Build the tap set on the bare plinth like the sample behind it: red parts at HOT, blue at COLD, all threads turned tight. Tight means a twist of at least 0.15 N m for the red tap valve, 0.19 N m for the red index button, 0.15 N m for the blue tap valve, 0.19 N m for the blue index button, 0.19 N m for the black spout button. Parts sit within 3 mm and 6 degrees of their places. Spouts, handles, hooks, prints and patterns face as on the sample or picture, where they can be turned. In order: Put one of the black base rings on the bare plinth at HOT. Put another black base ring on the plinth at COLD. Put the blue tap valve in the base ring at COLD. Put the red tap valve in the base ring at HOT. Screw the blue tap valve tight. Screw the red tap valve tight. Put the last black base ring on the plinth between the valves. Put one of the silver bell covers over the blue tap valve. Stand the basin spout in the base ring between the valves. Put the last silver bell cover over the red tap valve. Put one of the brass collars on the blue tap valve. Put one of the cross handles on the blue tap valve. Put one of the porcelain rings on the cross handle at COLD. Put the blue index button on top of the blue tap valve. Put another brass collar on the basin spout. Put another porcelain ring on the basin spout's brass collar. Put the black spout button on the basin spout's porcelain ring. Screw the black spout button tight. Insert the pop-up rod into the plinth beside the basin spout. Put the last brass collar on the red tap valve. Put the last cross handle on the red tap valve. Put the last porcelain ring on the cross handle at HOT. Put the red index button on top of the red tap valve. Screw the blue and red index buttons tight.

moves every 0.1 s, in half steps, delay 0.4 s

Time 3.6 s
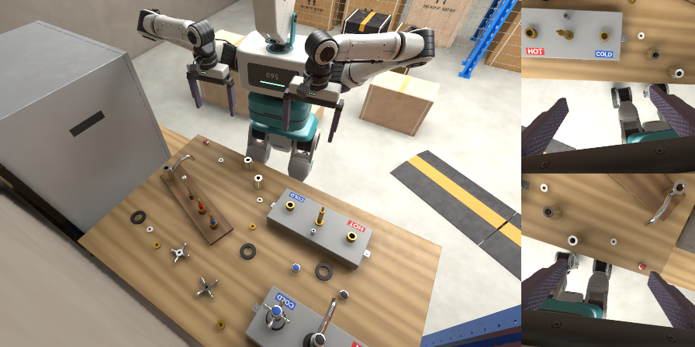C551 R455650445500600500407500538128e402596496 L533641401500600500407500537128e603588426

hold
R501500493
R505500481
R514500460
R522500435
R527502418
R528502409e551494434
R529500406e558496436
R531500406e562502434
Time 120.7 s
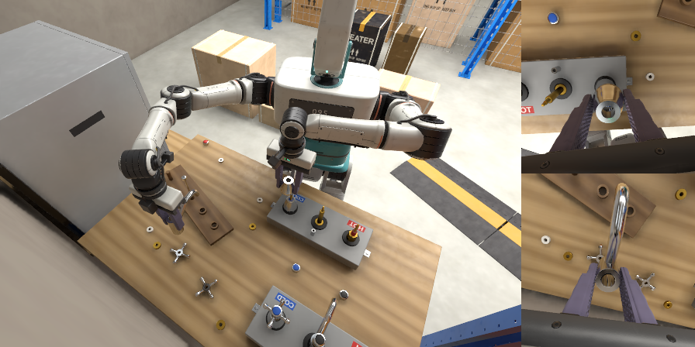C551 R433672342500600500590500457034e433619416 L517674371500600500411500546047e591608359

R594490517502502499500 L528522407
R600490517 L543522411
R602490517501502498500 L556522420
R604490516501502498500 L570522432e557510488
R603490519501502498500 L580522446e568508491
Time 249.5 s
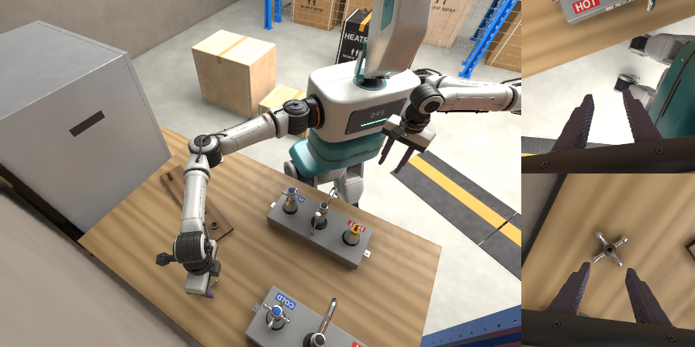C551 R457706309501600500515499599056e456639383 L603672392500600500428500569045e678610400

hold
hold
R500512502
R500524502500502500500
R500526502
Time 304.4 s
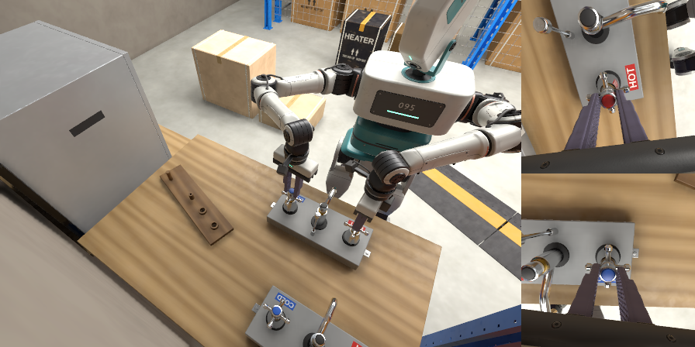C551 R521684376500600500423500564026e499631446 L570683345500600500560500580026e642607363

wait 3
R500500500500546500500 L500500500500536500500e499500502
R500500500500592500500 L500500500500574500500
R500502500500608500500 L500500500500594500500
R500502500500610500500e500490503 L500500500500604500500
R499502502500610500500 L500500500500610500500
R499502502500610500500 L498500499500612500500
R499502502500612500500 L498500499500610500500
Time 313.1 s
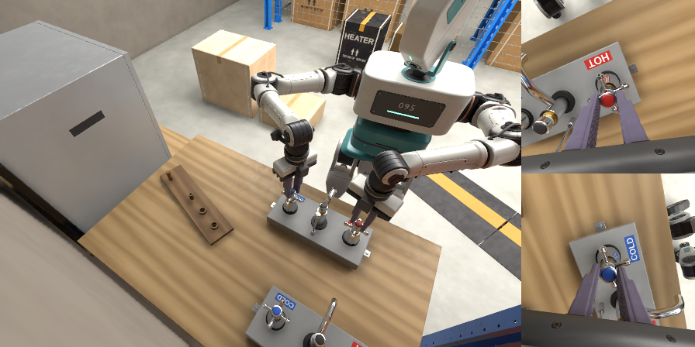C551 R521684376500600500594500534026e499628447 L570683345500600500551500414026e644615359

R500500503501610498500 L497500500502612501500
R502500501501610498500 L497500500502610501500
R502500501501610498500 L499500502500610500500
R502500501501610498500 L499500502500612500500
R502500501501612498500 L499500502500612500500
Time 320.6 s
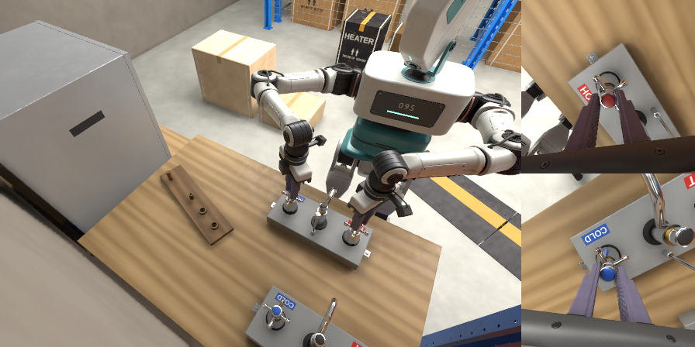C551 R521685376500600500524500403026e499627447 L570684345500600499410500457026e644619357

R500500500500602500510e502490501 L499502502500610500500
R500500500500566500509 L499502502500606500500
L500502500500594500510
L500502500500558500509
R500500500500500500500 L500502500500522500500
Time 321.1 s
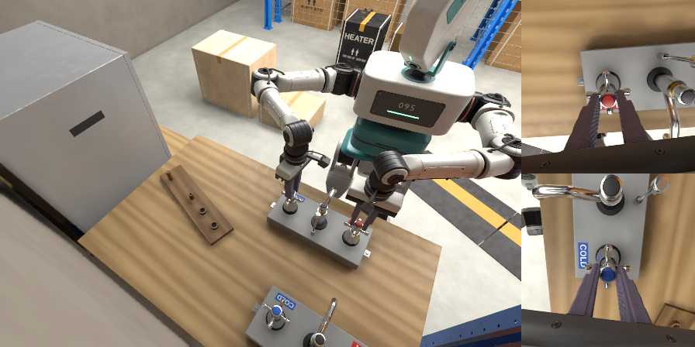C551 R521685376500600500430500429026e500625448 L570684345500600500417500556026e644622356

hold
hold
hold
hold
R500500500500454500500 L500498500500458500500
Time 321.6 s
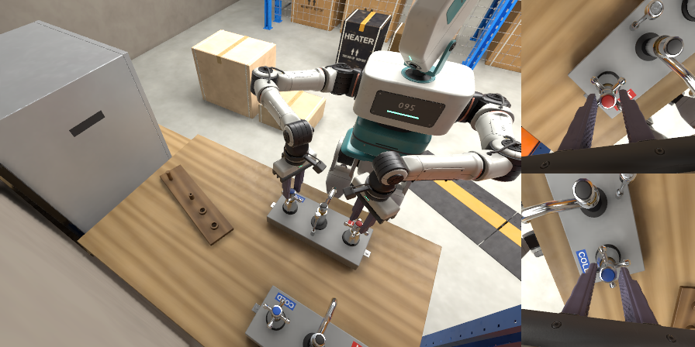C551 R521685376500600500417500444035e500624448 L570684345500600500460500592035e644624356

R500500500500408500500 L500500500500416500500e500488503
R500500500500390500500 L500500500500398500500
R500500500500390500500 L500500500500392500500
R500500500500390500500 L500500500500390500500
R500502500500390500500e500502500 L500500500500390500500
R500500500499388502500 L500500500500390500500
R500498500499388502500 L500500500500388500500
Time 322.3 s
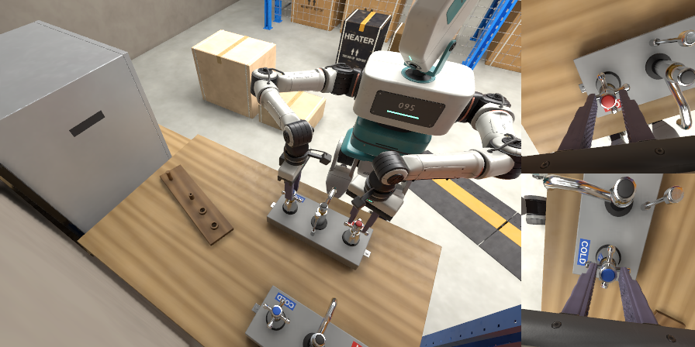C551 R521685376500600500468500405035e499626448 L570684345500600500415500553035e644622356

R500500500500390500500 L500500500500388500500
R500500500500390500500 L500500500502390501500e500486503
R500502500500390500500 L500500500502390501500
R500500500500390500500 L500498500500390500500
R500500500500388500500e500500500 L500500500500390500500
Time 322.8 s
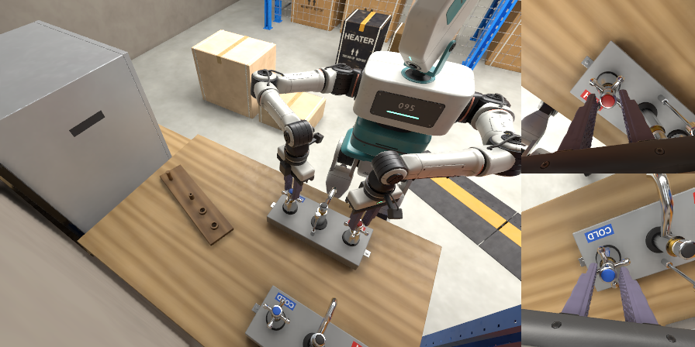C551 R521685376500600500565500424035e499627447 L570684345500600499412500453035e644620357

R500500500500388500500 L500500500500388500500
R500500500500390500500 L500500500500388500500
R500500500500390500500 L499500502500390500500
R500500500500390500500 L500500500500390500500
R500500500500390500500 L500500500500390500500
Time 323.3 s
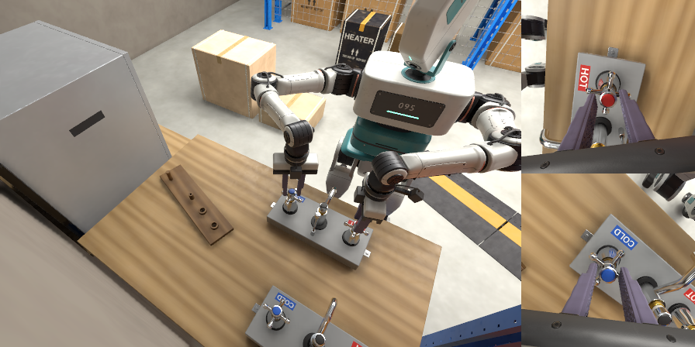C551 R521685376500600500598500518035e499628447 L570684345500600500496500400035e644617358

R500500500500388500500e500500500 L501500498500390500500
R500500500500388500500 L500500500500388500500
R500500500500390500500 L500500500500388500500e497480510
R500500500500390500500 L499500502500390500500
R499500502500390500500 L500500500500390500500
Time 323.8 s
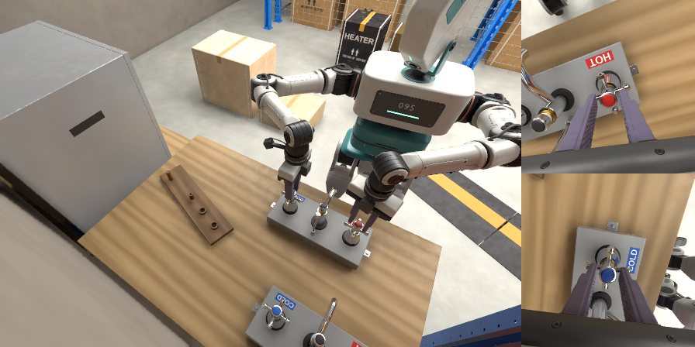C551 R521685376500600500534500594035e499630447 L570684345500600500584500446035e644614359

R500500500500398500484 L500500500500390500500
R500500500500436500500 L500500500501396498500
R500500500500476500500 L500500500501408498483
L500500500500442500500
hold
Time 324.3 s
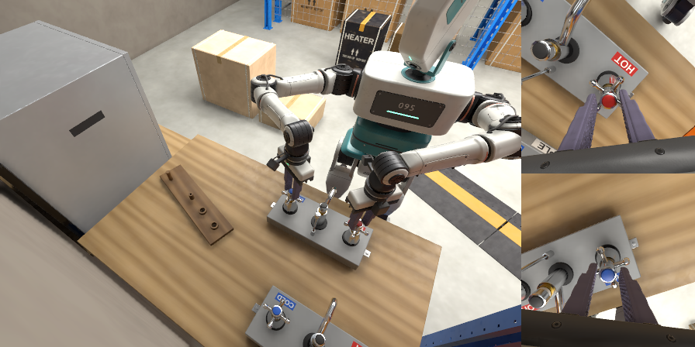C551 R521685376500600500444500583035e499631447 L570684345499600500593500536035e643610361

hold
L501500498500500500500
R500500500500500500490
hold
L500500500500500500490
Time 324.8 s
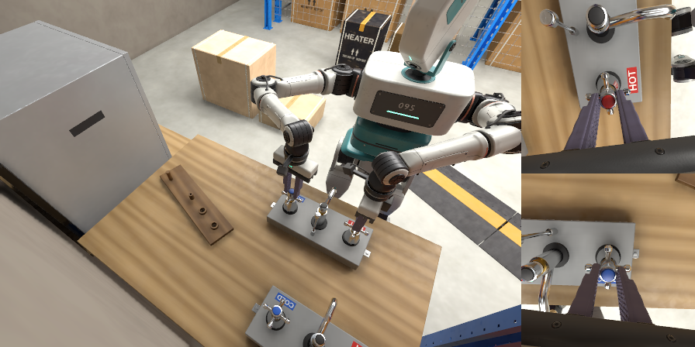C551 R521685376500600500423500564026e499632447 L570684345500600500552500586026e642608363

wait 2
R500500500500536500500e501492498 L500500500498536499500
R500502500500572500500 L500500500498572499500
R500502500500594500500 L500500500500594500500
R500502500500604500500 L500500500502604501500
R500502500501610498500 L501500498500610500500
R499502502501610498500e501492498 L498500499500612500500
R499502502500610500500 L498500499500610500500
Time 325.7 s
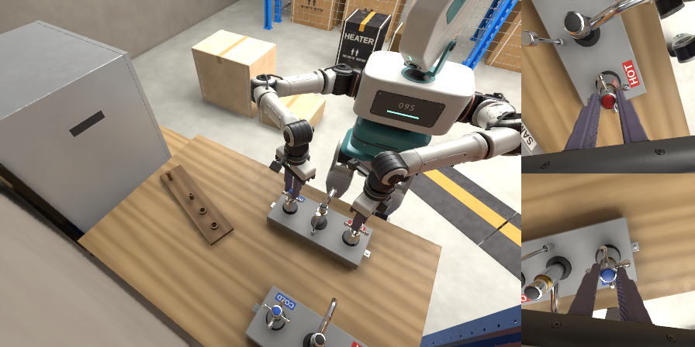C551 R521685376500600500458500591026e499631447 L570684345500600500584500555026e643610362

R499502502500612500500 L498500499500610500500
R499502502501612498500 L498500499500610500500
R499502502501610498500 L498500499500610500500
R499502502503610500500e503490500 L498500499502612501500e503506497
R499502502502612501500 L498500499502612501500
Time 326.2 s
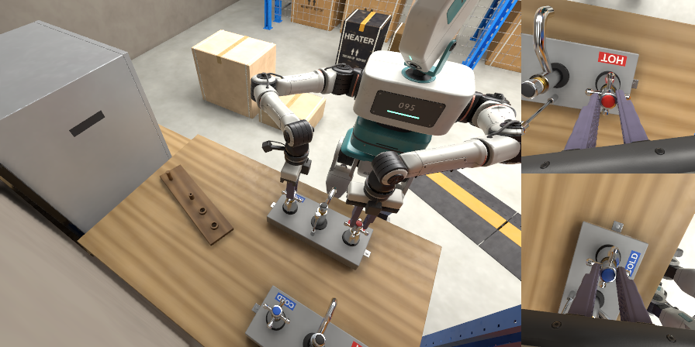C551 R521685376500600499557500582026e499630447 L570684345501600500590500456026e643614359

R500502500500612500500 L497500500499612502500
R500502500500612500500 L497500500499612502500
R500502500500612500500 L497500500502612501500
R500502500500612500500 L497500500503612500500
R500500500500612500500e500492503 L497500500500612500500
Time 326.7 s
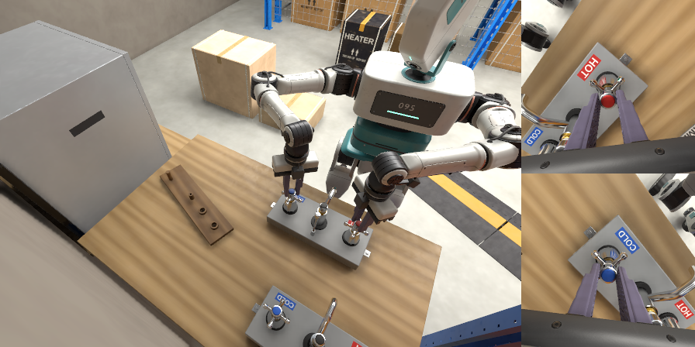C551 R521685376500600500600500503026e499628447 L570684345501600500517500402026e644616359

R498500499500614500500 L499500502500612500500
R498500499500614500500 L501500498500612500500
R499500502500610500500 L500502497500612500500
R500500500501600498500e502490501 L500502497500612500500
R499500502501586498500 L500502497499610502500
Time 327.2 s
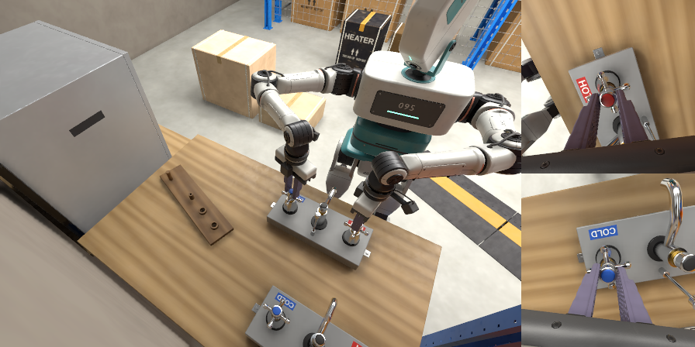C551 R522685376500600500554500416026e499627447 L570684345500600500424500435026e644619357

R499500502500552500500 L498502499500602500500
L499500502498586499500
L500500503500552500500
L500500503500520500500
hold
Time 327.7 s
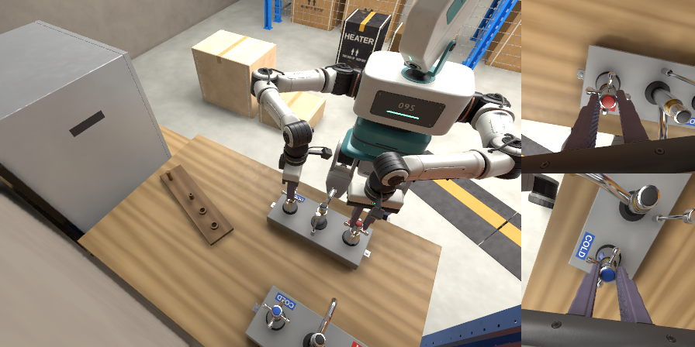C551 R521685376500600500468500405027e499626448 L570684345499600500405499531027e644622356

hold
R500500500501536498500 L499500502500534500500
R500500500501564498500 L499500502500562500500
R500500500500546500500 L500500500500546500500
R499500502500518500500 L500500500500518500500
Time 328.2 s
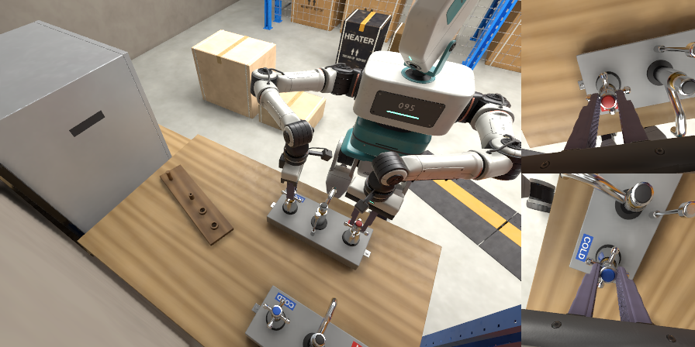C551 R521685376500600500466500406026e499625448 L570684345500600500419500559026e644623356

hold
hold
R499500502502534501500 L500500500500532500500
R499500502502562501500 L500500500500560500500
R500500500500546500500 L500500500500546500500
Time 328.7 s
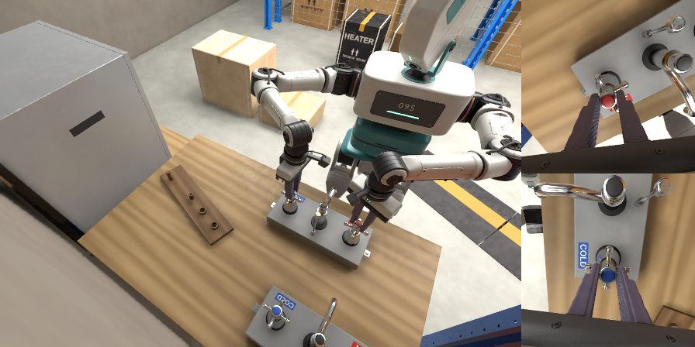C551 R521685376500600500439500421027e499625448 L570684345500600500441500581026e644624356

L500500500500518500500
hold
hold
R500500500500502500519 L500500500500502500519
hold
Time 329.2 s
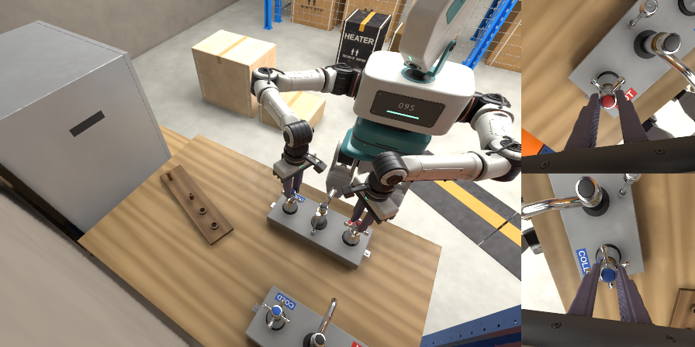C551 R521685376500600500418500442026e500625448 L570684345500600500466500594026e644624356

hold
hold
hold
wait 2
R500498500 L500498500
R500488500 L500486500
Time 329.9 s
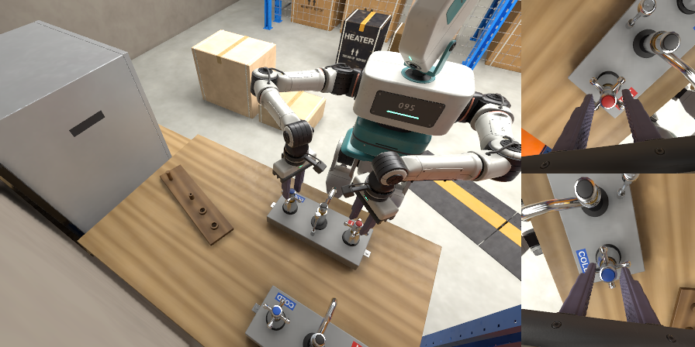C551 R521685376500600500418500443045e500625448 L570684345500600500467500594045e644624356

R502472501500500500515 L502470501500500500515
R506458508500498500500 L513456506e517470501
R513450519500494500500 L531448510
R526454540500482500500 L561454517
R537466559500472500500 L588466526
R543476567500466500500e491490542 L598474530
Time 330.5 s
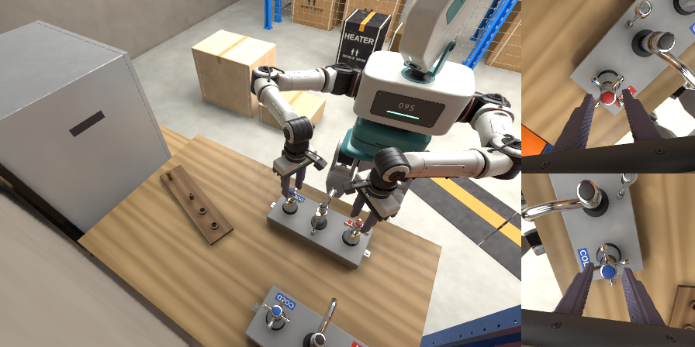C551 R521681377500600500418500443045e500624448 L570680345500600500467500595045e644623356

R543482570503466500500e492490540 L592480527
R543486570503470500500 L569488521
R541486566501474498500 L544492513
R531488550501484498500 L520496507
R520492532
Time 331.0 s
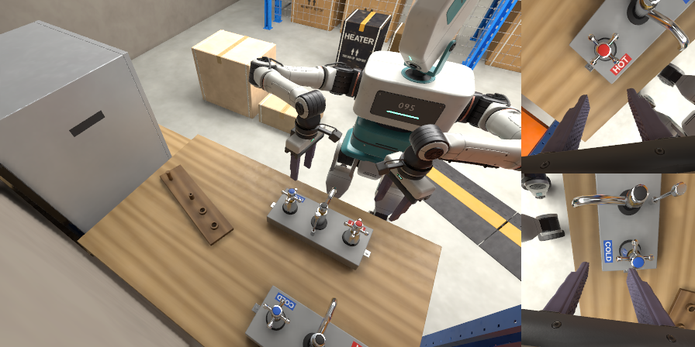C551 R531671392500600499435499424060e498620457 L592669352499600499467501594060e666615350

R510498516
hold
hold
hold
hold
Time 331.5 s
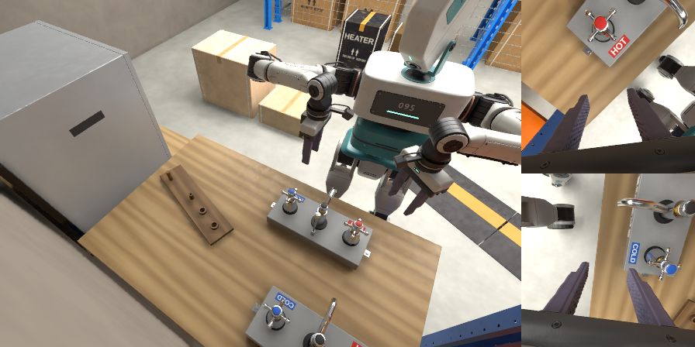C551 R538668404500600500445500417060e497620463 L598668354500600500467500594060e672615350

hold
hold
hold
hold
hold
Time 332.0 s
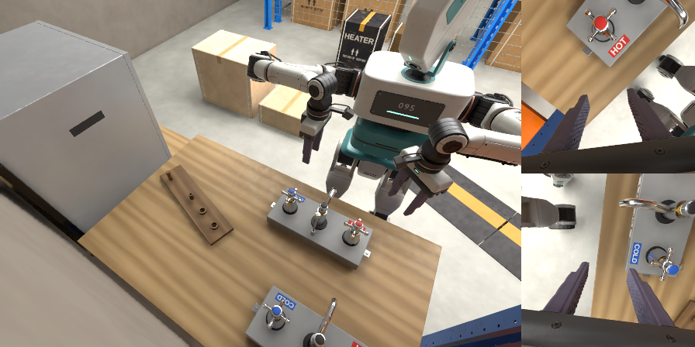C551 R539668404500600500445500417060e497620463 L598668354500600500467500594060e672615350

hold
hold
hold
hold
hold
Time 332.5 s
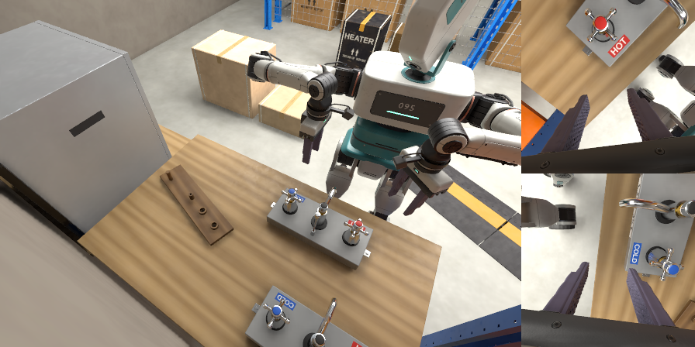C551 R539668404500600500445500417060e497620463 L598668354500600500467500594060e672615350

done
